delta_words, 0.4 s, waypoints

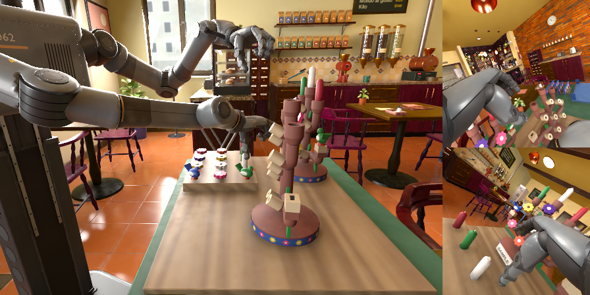R 118 240 749, 36 90 27, 73 -45 51, 96, tips 17 -13 122, 29 106 123, 6 107 125, -13 40 67. L 89 -15 694, 13 78 -62, -67 52 52, 48, tips 17 -12 124, 26 -76 125, 6 -78 125, -13 -40 67. Base. Camera 369, -1 31 95, 100 2 0

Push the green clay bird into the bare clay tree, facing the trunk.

R down 1t500500500i500500500r500500500 L right 6 down 9 near 2 tipaway 9 cw 1 tipright 6 close 13t500493500i500508500m500508500r500500500 B500500500
